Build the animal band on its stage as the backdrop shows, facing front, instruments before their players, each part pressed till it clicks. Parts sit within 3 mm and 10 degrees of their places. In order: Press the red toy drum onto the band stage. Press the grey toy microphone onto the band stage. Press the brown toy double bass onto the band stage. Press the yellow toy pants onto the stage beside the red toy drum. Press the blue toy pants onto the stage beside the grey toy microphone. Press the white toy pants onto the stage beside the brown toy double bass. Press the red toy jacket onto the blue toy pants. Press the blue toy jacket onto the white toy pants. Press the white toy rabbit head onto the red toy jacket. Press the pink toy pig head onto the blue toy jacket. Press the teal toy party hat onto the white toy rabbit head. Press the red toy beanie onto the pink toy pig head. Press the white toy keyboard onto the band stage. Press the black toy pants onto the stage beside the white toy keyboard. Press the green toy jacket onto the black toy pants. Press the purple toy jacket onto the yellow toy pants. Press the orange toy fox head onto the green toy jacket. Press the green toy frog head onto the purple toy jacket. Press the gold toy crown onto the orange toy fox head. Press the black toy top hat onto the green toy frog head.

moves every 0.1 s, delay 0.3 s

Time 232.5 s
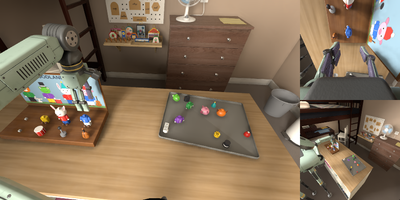C542 R442597359499600500510500600058e420551272 E505542

R567520509500516499500
R567519510500518499500
R566517511500519499500
R566515512500519499500
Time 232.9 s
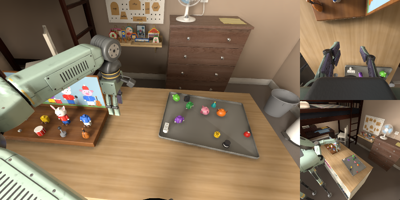C542 R471607362499600500522500598058e423553283 E505542

R567513512500519499500
R566511512500519500500
R565509513500519500500
R565507514501519499500
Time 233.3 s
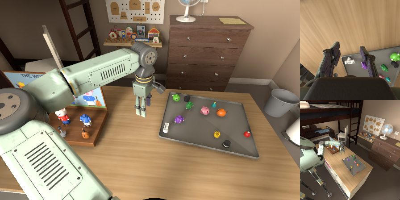C542 R500614367500600500548500588058e433556302 E505542

R566506514501519499500
R566506514501519499500
R565506515500519500500
R565505515500519500500
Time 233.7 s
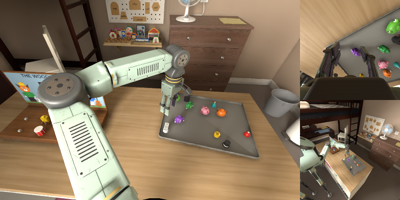C542 R528617372500600500571500571058e450558320 E505542

R560506514501518499500
R554507513501518499500
R541506511501516499500
R527505508501512499500
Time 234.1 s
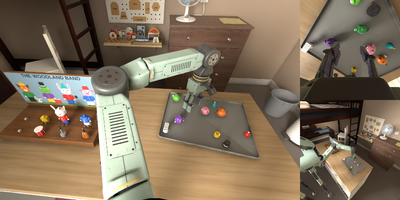C542 R556620378499600499588501548058e475561333 E505542

R513503505501507499500
R505501502
hold
hold
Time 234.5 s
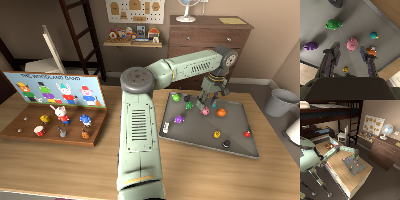C542 R572622382500600499596500529058e492564338 E505542

hold
R499506500
R499513500
R499518500
R500518500
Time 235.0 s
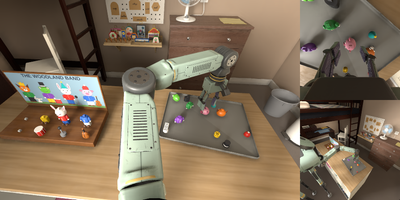C542 R573623382500600500596500527058e493565338 E505542

R500516500
R500512500500500500474
R500507500
R500504500
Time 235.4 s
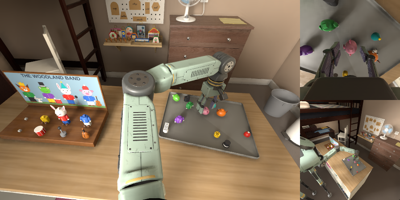C542 R572629382500600500596500528058e493568338 E505542

hold
hold
hold
hold
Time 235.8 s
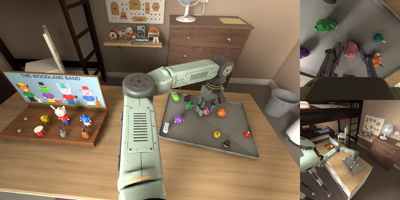C542 R572633382500600500596500528048e493570339 E505542

R500498500
R500495500
R500487500
R500479500
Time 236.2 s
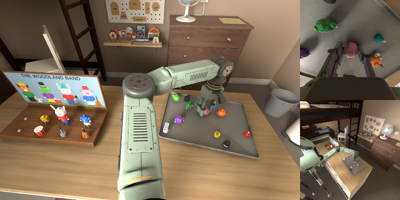C542 R572633382500600500596500528042e493570339 E505542

R500476499
R500477499
R500485500
hold
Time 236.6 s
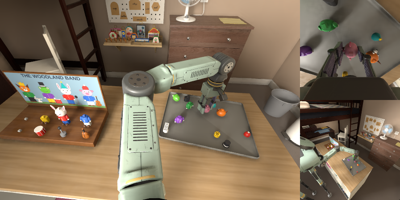C542 R572628382500600500596500528042e493567338 E505542

hold
hold
R493497498500497500500
R484494495500494500500
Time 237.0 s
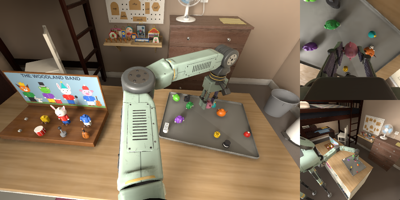C542 R572621382500600500596500528042e493564338 E505542

R469492492500491500500
R456492488500488500500
R445492484499486500500
R439492482499485500500
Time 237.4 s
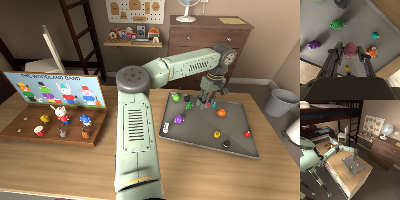C542 R568620380500600500594499533042e490563337 E505542

R434492482499485501500
R435491482499485501500
R434492483499485500500
R435491483499485500500
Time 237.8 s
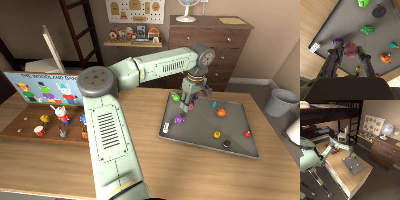C542 R544616373501600501585499552042e467560330 E505542

R434491484499485500500
R434490484499485501500
R433490485499485501500
R433490486499485501500
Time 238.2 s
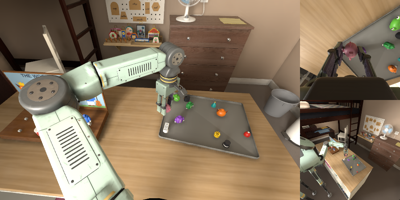C542 R516613366501600501572499570042e445557315 E505542

R433490487500486500500
R432490488500485500500
R433492490499485500500
R433495492499485501500
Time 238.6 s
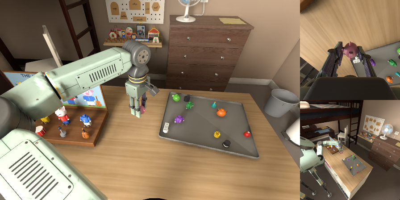C542 R487609360500600500554500584042e429555295 E505542

R432497494500485501500
R435500497500486501500
R439504501500485501500
R448507504500486501500
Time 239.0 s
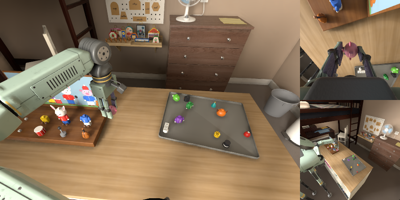C542 R458606356500600500535500594042e420556277 E505542

R463508505500489501500
R478507505500493501500
R491505504
hold
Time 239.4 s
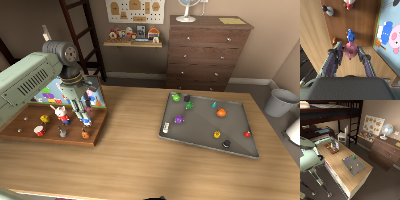C542 R434607356501600500514500599042e417558268 E505542

hold
R500500500
hold
R500503500
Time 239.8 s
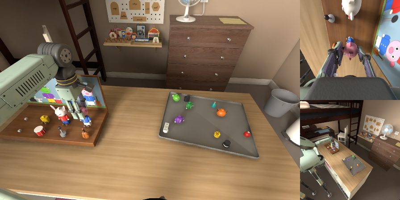C542 R430609357500600500510500599042e417559269 E505542

R500506500
R500508500
R500508500
R500508500
R500508500
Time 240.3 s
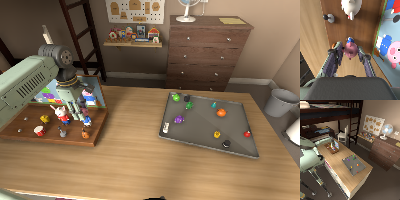C542 R430611357500600500510500599042e417559269 E505542

R500508500
hold
R500503500
R500499500
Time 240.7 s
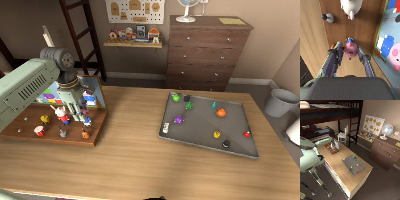C542 R430612358499600500510500599042e416561269 E505542

R500498500
hold
hold
R500500500
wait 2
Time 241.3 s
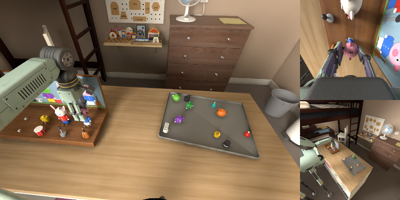C542 R430612357500600500510500599042e416560269 E505542

hold
R500500500500500500510
R500500500500500500506
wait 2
R500495500500500500509
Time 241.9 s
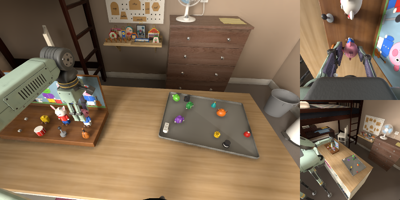C542 R430612358499600500510500599046e416560269 E505542

R500484500
R500476499
R502473500500499499500
R507478500500499499482
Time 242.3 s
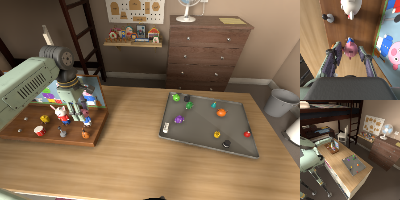C542 R430610357500600500510500599050e417560269 E505542

R517486501500498500500
R532496502500497500500
R547503504500496500500
R558508506500496500500
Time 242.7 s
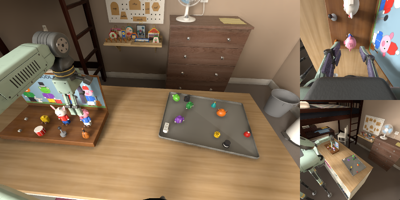C542 R432600357500600500509500600052e418555269 E505542

R565512507500496500500
R566514508500496500500
R567516509500496499500
R565515510500496499500
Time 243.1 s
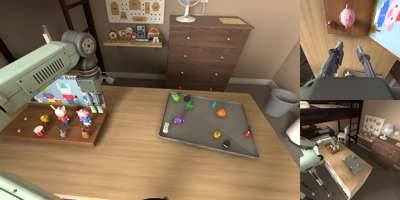C542 R453602359500600500503500600039e420553274 E505542

R565515511500496500500
R566514512500495500500
R566513513500496499500
R566512514501496499500
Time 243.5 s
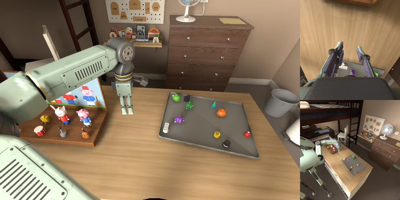C542 R482609363500600500497500600039e426552289 E505542

R565511515501496499500
R565509517500496499500
R565507518500495499500
R565507519501495500500
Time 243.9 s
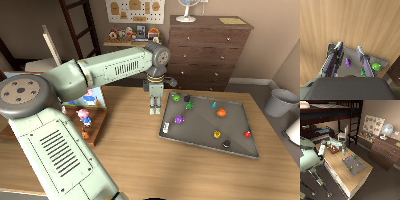C542 R510614369499600500491500600039e440552308 E505542

R566506520501496500500
R564505521501496499500
R564504522501496499500
R563504523501496499500
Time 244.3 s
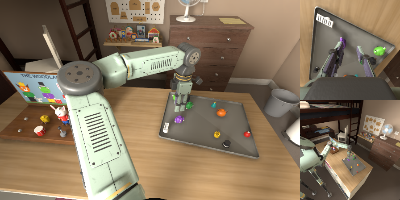C542 R538617376499600500484500599039e460553325 E505542

R564505524501496500500
R560506524501495500500
R553506521501495499500
R541506517501496499500
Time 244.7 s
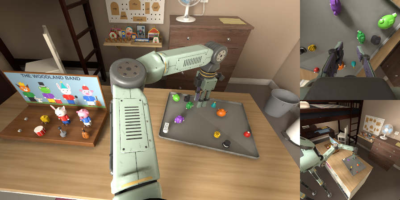C542 R566619385500600499478501598039e486556335 E505542

R526505512
R514504508501499500500
R505501505
hold
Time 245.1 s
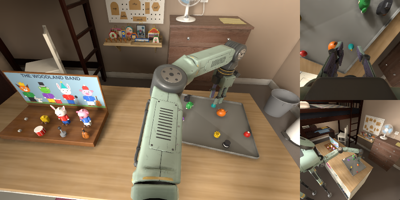C542 R587622393500600499472501596039e514562337 E505542

hold
hold
hold
R499507501
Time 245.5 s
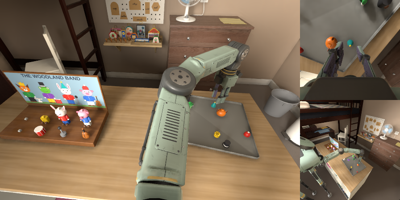C542 R589622394500600500471500596039e520564337 E505542

R499514501
R500520500
R500521500
R500518500
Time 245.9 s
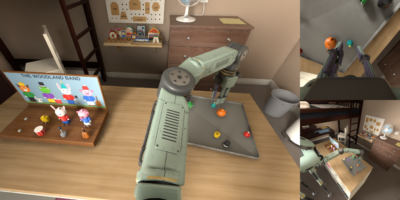C542 R589624395500600500471500596039e520564337 E505542

R500514500500500500479
R500508500
R500504500
hold
